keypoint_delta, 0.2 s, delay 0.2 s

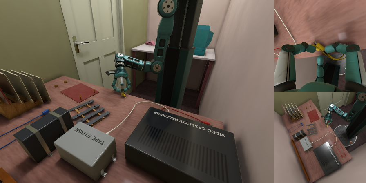R -92 415 677, 8 86 -51, -14 51 85, 27, tips 0 -22 136, 19 11 135, -19 11 136. Base. Camera 438, 0 52 85, 100 -1 0

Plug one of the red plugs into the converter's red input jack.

R500520497501499498499503506t500499500i501501501m499500501 B500500500
